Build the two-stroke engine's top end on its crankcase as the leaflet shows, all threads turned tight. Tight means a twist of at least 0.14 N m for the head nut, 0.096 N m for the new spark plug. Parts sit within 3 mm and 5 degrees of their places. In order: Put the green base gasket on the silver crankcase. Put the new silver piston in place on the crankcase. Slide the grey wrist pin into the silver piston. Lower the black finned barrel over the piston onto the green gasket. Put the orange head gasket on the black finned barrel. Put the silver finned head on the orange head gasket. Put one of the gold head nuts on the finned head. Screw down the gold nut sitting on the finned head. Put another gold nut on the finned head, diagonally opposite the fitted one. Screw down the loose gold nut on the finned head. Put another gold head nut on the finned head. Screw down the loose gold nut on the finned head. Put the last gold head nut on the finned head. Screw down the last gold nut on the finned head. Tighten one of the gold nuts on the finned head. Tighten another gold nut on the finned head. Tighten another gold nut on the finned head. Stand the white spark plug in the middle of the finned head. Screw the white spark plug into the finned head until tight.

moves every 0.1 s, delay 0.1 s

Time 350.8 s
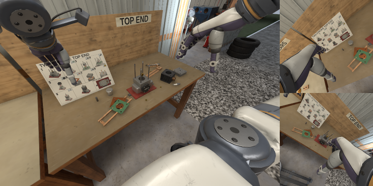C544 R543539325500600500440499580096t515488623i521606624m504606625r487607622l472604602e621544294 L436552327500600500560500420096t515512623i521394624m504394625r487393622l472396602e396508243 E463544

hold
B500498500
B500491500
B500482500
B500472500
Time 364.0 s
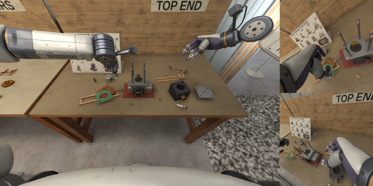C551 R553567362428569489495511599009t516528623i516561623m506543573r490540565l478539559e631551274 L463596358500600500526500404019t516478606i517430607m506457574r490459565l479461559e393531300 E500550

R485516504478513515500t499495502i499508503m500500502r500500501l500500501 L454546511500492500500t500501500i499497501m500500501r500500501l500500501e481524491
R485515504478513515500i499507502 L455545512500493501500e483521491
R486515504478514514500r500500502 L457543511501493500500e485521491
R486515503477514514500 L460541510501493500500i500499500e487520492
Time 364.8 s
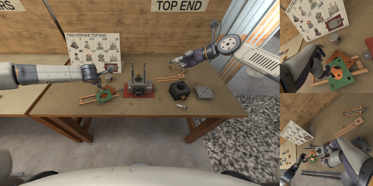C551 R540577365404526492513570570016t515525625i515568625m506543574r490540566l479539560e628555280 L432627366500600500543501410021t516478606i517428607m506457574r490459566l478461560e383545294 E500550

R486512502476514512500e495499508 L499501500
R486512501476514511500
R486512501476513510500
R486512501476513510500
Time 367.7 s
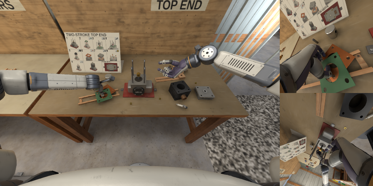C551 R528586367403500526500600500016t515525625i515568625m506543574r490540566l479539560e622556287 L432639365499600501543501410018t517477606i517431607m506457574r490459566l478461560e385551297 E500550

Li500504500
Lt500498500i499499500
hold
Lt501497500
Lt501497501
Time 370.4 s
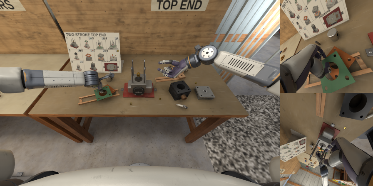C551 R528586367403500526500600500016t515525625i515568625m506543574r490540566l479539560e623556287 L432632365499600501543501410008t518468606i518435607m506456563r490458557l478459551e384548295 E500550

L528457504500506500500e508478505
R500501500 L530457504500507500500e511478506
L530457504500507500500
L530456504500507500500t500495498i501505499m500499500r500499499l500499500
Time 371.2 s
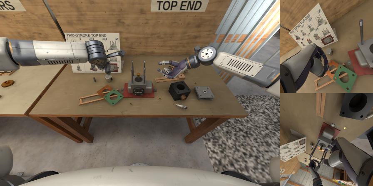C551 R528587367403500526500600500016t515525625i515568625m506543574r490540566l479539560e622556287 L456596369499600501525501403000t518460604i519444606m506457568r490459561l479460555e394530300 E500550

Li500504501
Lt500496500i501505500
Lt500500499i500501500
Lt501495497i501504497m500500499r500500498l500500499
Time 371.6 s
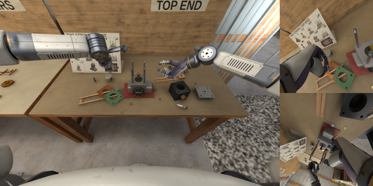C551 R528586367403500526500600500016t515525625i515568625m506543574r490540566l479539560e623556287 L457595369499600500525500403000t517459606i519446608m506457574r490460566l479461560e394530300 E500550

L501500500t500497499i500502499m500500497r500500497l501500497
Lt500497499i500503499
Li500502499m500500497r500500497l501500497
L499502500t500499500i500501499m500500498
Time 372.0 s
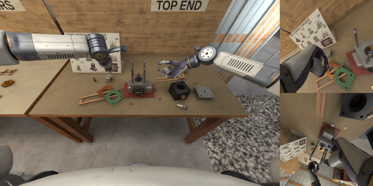C551 R528586367403500526500600500016t515525625i515568625m506543574r490540566l479539560e622556287 L457595369499600500525501403000t517458606i519447608m507457571r490460563l479461557e394530300 E500550

L498509498501498500500t500505502i499494500m499500500r501500500l500499500
L495520495502496501500t499516501i498485500m500500502r500500502l500500502
L491537492504493501500t499519500i498482500r500500502l500501502
L488551490505491502500t499515500i498486500m500500502r500500502l500500502e498523505
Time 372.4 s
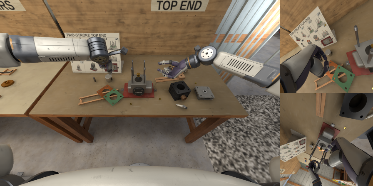C551 R528586367403500526500600500016t515525625i515568625m506543574r490540566l479539560e622556287 L455600367499600502528503404005t517468607i518437608m506457571r490460563l479461557e393534300 E500550

L487558488506490502500t500509501m500500503r500500502l500500502e501526507
L489552489506490502500t500504500r500500502e504526508
L492538491504493501500e504520506
L495523495502496501500
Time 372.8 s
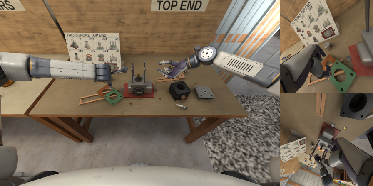C551 R528587367403500526500600500016t515525625i515568625m506543574r490540566l479539560e623556287 L451620364496599509540510409022t516479607i516427608m506457574r490460566l479461559e394542302 E500550

L498510498501498501500
hold
hold
hold
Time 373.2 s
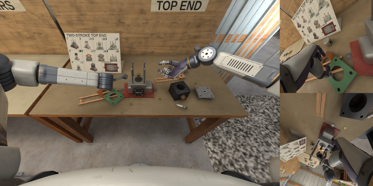C551 R528587367403500526500600500016t515525625i515568625m506543574r490540566l479539560e622556287 L449626362494599511543512411023t516480607i516427608m506457574r490460566l479461559e394545304 E500550

hold
L499507501501500500500
L499515501
L498525502502500500500
L498528503503500501500
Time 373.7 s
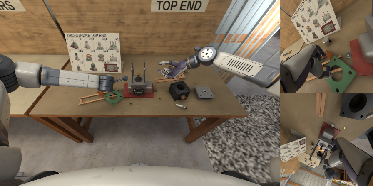C551 R528587367403500526500600500016t515525625i515568625m506543574r490540566l479539560e622556287 L449632363494599513543514411023t516480607i516427608m506457574r490460566l479461559e395549304 E500550

L498524502e505514504
L499516501e504507503
L500508501
hold
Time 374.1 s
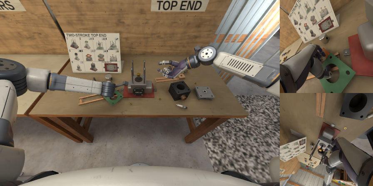C551 R528587367403500526500600500016t515525625i515568625m506543574r490540566l479539560e622556287 L448639364493599514543516411023t516480607i516427608m506457574r490460566l479461559e396552305 E500550

hold
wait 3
L501501500t501495500i501505500
hold
Li501505500
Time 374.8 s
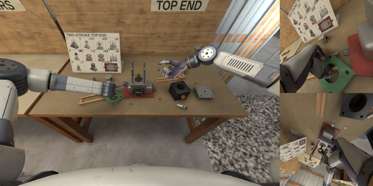C551 R528586367403500526500600500016t515525625i515568625m506543574r490540566l479539560e622556287 L449639364493599514543516411020t517478607i517429608m506457574r490460566l479461559e397553306 E500550

Lt500497500i500505500
Li500505500
Lt500498500i500505500
Lt501497500i501505500
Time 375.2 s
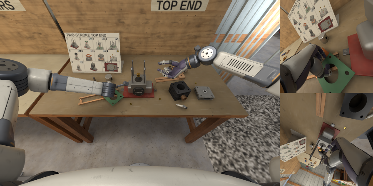C551 R528586367403500526500600500016t515525625i515568625m506543574r490540566l479539560e622556287 L449639364493599514543516411012t517474607i518436608m506457574r490460566l479461559e397553306 E500550

Lt500501500i501505500
Li501505500
Li500505500
Li501506500
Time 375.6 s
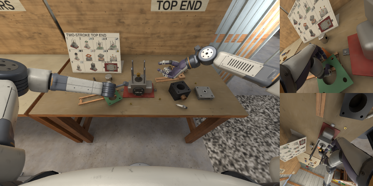C551 R528586367403500526500600500016t515525625i515568625m506543574r490540566l479539560e622556287 L449639364493599514543516411010t517475607i518441608m506457574r490460566l479461559e397553306 E500550

Lt500497499i500502499
Lt501492497i501504496m500500498r500500498l500500498
Lt501489496i501508494m500500497r500500497
Lt501490496i502511493m500500497l501500497
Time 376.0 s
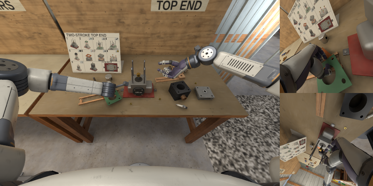C551 R528586367403500526500600500016t515525625i515568625m506543574r490540566l479539560e622556287 L449639364493599514543516411004t518469606i519443607m507457573r490460564l479461558e397553306 E500550

Lt501491497i502510496m500500497r500500497
Li501505499m500500497r500500497l501499497
Lt500495499i500504500m500500497r500500497
Lt499500503i499498504m500500505r500500504l500500504
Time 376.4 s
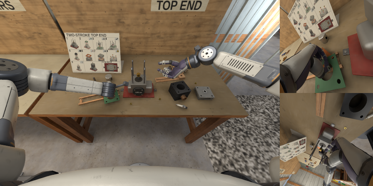C551 R528586367403500526500600500016t515525625i515568625m506543574r490540566l479539560e622556287 L449639364493599514543516411000t518462604i520451605m507457569r490460561l479460555e397553306 E500550

Lt499498503i499498503
Lt500497502
Lt500495500
Lt500499499i500502499m500499500
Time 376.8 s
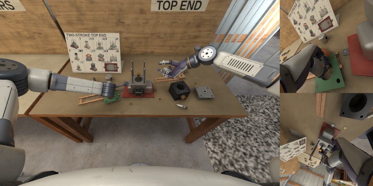C551 R528586367403500526500600500016t515525625i515568625m506543574r490540566l479539560e622556287 L449639364493599514543516411000t517461607i519448608m507457574r490460566l479461559e397553306 E500550

Lt501498498i501503498m500500498r500500499l500500499
L500495500t500501499i500500499
L500488500t500508501i499490500m499500500
L501485500500504500500t499514501i497483500r500500501l500500501
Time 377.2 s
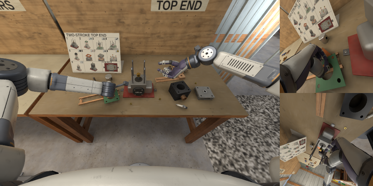C551 R528586367403500526500600500016t515525625i515568625m506543574r490540566l479539560e622556287 L449638364493599515543516411000t517461606i519448607m507457573r490460565l479461559e397553306 E500550

L502487499499509500500t500515500i498482500
L502491498498515500500t500510500m500500501
L503495498498521500500t500505499i499494500e486490489
L504496498498525499500e480495484
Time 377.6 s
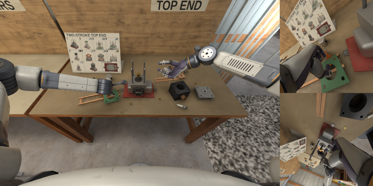C551 R528586367403500526500600500016t515525625i515568625m506543574r490540566l479539560e622556287 L450633363496599513525514404019t517477607i517429607m506457574r490460566l479461560e392548302 E500550

L505496498498528499500e477500481
L505496497497528500500
L505495498498529500500
L506496498497529500500e489495489
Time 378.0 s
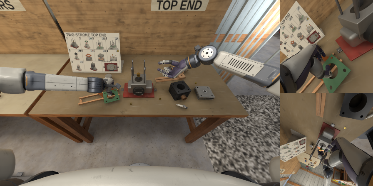C551 R528586367403500526500600500016t515525625i515568625m506543574r490540566l479539560e623556287 L452631362500599511491511401020t517478606i517428607m506457574r490460566l479461560e386547297 E500550

L506497497497528500500e491495491
L507496497497529501500e497492496
L506496497498529501500e501487499
L506496498498527501500e506481503
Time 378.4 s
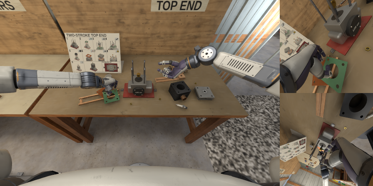C551 R528587367403500526500600500016t515525625i515568625m506543574r490540566l479539560e623556287 L455630361503600506452507413020t517478606i517428607m506457574r490460566l479461560e383545294 E500550

L505496499499523501500e510480506
L504496500499520501500e507491505
L504498499499521502500e496515499
L505498498498524502500e492529497
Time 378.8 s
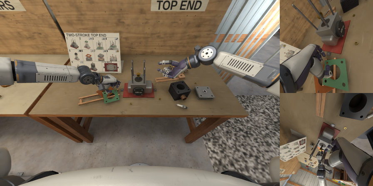C551 R527586367403500526500600500016t515525625i515568625m506543574r490540566l479539560e622556287 L457628361502600503424504435020t517478606i517428607m506457574r490460566l479461560e384541295 E500550

L504498496498524501500
L505496497499523501500
L505497498500518501500
L504498499500513501500
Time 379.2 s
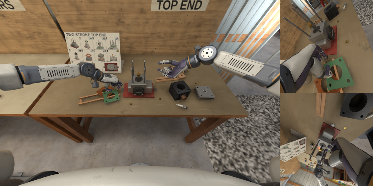C551 R528586367403500526500600500016t515525625i515568625m506543574r490540566l479539560e623556287 L459627359501600501408501461020t517478606i517428607m506457574r490460566l479461560e384550295 E500550

L501500499499507500500
L500500499
hold
L500500500
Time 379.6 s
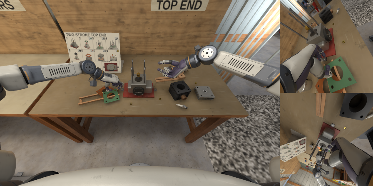C551 R528586367403500526500600500016t515525625i515568625m506543574r490540566l479539560e623556287 L459627359501600500406501467020t517478606i517428607m506457574r490460566l479461560e384551296 E500550

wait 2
L500507500501500501500
L500515501502500501500
L500525501503500501500
L500529501504499501500e505509505
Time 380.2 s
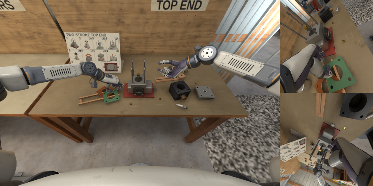C551 R528586367403500526500600500016t515525625i515568625m506543574r490540566l479539560e622556287 L459631360500600502406501467020t517478606i517428607m506457574r490460566l479461560e385554297 E500550

L500524500e504506503
L500515501
L500507500
L500504499500500501500
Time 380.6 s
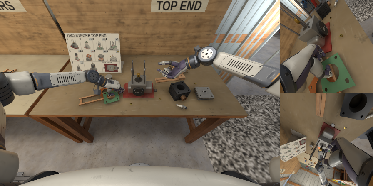C551 R528588367403500526500600500016t515525625i515568625m506543574r490540566l479539560e622557287 L459641360499600505406501466020t517478606i517428607m506457574r490460566l479461560e386558297 E500550

hold
hold
L500500500
hold
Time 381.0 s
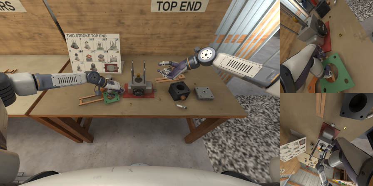C551 R528588367403500526500600500016t515525625i515568625m506543574r490540566l479539560e622556287 L459641360499600505406500466020t517478606i517428607m506457574r490460566l479461560e387558298 E500550

hold
L500501501
L500502501t500496500i500505500
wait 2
Lt500497501i500501500
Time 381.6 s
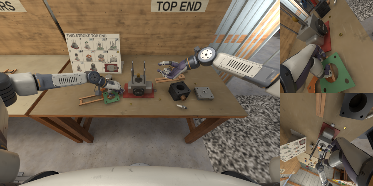C551 R528588367403500526500600500016t515525625i515568625m506543574r490540566l479539560e622556287 L459641360499600505406500466016t517475606i517431608m506457574r490460566l479461560e387558298 E500550

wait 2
Lt501498500
Lt501498500
Lt501497500
hold
Lt500498500
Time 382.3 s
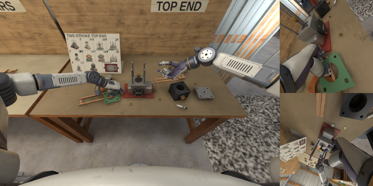C551 R528588367403500526500600500016t515525625i515568625m506543574r490540566l479539560e622556287 L459641360499600505406500466012t517471606i517431608m506457574r490460566l479461560e387558298 E500550

Lt500498500
Lt500501500i501503499
Lt500497498i501506497m500500497r500499498l500500498
Lt501494497i502510496r500500497
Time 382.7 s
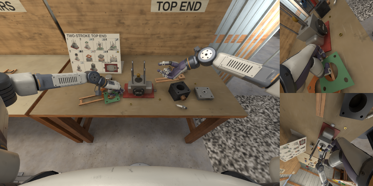C551 R528588367403500526500600500016t515525625i515568625m506543574r490540566l479539560e622556287 L459642360499600505406500466010t517470606i517433607m506457574r490460566l479461559e387558298 E500550

Lt501493497m500500497l501500497
Lt501493497i501508497m500500497r500500497
Li501509497m500500497r500500497l501499497
Lt500492497m500500497r500500497
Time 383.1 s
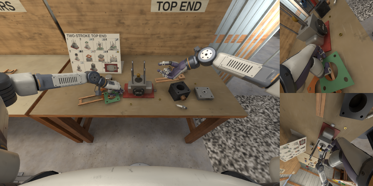C551 R528588367403500526500600500016t515525625i515568625m506543574r490540566l479539560e622556287 L459642360499600505406500466008t518468605i518435607m506457569r490460562l479460556e387558298 E500550

Lm500500497r500500497l500500498
Lm500500497r500500497l500500498
hold
L499499500i502509496m500500497r500499498l500499498
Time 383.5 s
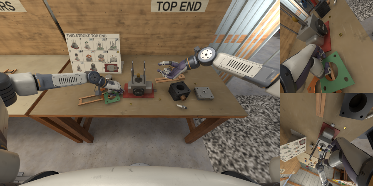C551 R528588367403500526500600500016t515525625i515568625m506543574r490540566l479539560e622556288 L459642360499600505406500466008t518468606i518435607m506456566r491460558l479460553e387558298 E500550

L499497500
L500493500
L501490500t500491496i501510496m500499499r499499499l500499499
L501484501
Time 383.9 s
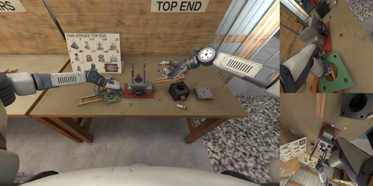C551 R528588367403500526500600500016t515525625i515568625m506543574r490540566l479539560e622556287 L459639360499600505406500466008t518468606i518435607m506456564r490459557l479459552e386557297 E500550

L501477501500499500500
L503470502500495500500t501490496m500499499r500499499
L506463503500489499500e499470498
L508459505499484499500
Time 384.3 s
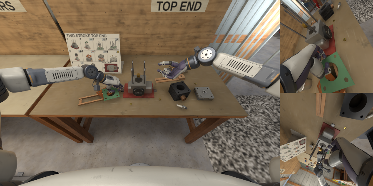C551 R528588367403500526500600500016t515525625i515568625m506543574r490540566l479539560e623556287 L460627361499600505409501459008t518469606i518435608m506455563r490458556l478458551e385549296 E500550

L509456505499483500500
L509456505499482500500
L509455505499482500500e508462498
L509455505499482500500e510462497
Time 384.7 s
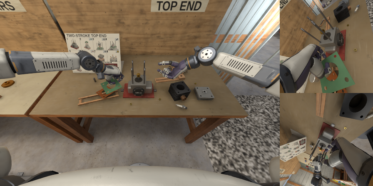C551 R528587367403500526500600500016t515525625i515568625m506543574r490540566l479539560e622556287 L464609363498600503422500438008t518469607i518436608m506455562r490458556l478458551e387534296 E500550

L510455506500482499500e511463496
L510456506500481499500
L511457506499482500500
L513460508499482500500
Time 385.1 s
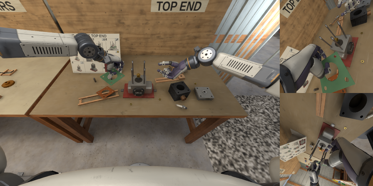C551 R528588367403500526500600500016t515525625i515568625m506543574r490540566l479539560e622556287 L468591365498600502440501420008t518469607i518436608m506455562r490458556l478458551e392520294 E500550

L517465510499481499500
L521473512500481499500e530475506
L525481515500482499500e536478510
L530488517500482500500
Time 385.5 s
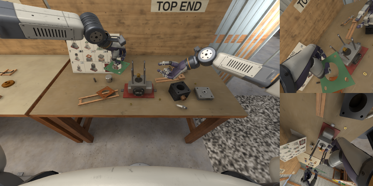C551 R528588367403500526500600500016t515525625i515568625m506543574r490540566l479539560e623556287 L474580369499600501460501408008t518469607i518436608m506455562r490458556l478458551e400512296 E500550

L534494519500482500500
L536499520500482499500
L535501521500483499500
L530503518500485499500
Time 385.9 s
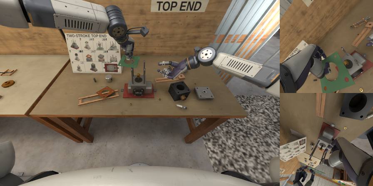C551 R528588367403500526500600500016t515525625i515568625m506543574r490540566l479539560e622556287 L490578378500600501488500401008t518469607i518436608m506455562r490458556l478458551e423508304 E500550

L523508513500489500500e530510513
L514511507501493500500e516513511
L505512503e504513508
L500509501e498509504
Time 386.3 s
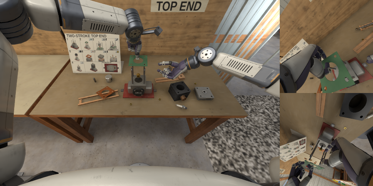C551 R528588367403500526500600500016t515525625i515568625m506543574r490540566l479539560e622556287 L497582382500600501499501400008t518469607i518436608m506455562r490458556l478458551e431512308 E500550

hold
hold
hold
hold
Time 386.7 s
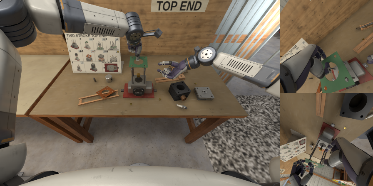C551 R528587367403500526500600500016t515525625i515568625m506543574r490540566l479539560e622556287 L497583382500600501499501400008t518469607i518436608m506455562r490458556l478458551e431513309 E500550

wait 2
L499504500499499500500
R499500500 L499507499498499500500e498509505
R494500501 L500510499497499500500e497512506
R488501503 L499509500498499501500e497512505
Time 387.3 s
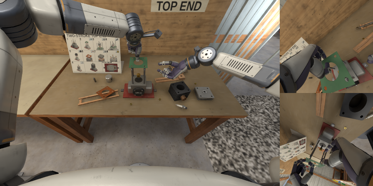C551 R527587367403500526500600500016t515525625i515568625m506543574r490540566l479539560e622556288 L496584382500600500500500400008t518469607i518436608m506455562r490458556l478458551e430515310 E500550

R480501505 L499509500
R475500507 L499507500
R474500506 L500506500
R477500506 L500505500e497508503
